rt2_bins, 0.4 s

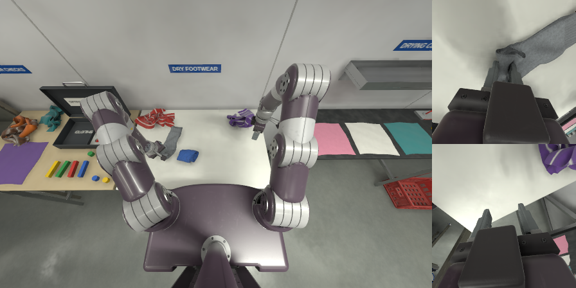R 470 -226 1013, 1 0 -100, 94 -35 1, 60. L 416 332 880, 32 -11 -94, 62 -72 30, 26. Base. Head 0 60. Camera 8 1 1691, 50 0 -87, 0 -100 0

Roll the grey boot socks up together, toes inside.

0 128 128 128 128 128 128 92 130 125 129 112 115 129 212 128 128 128 128 128
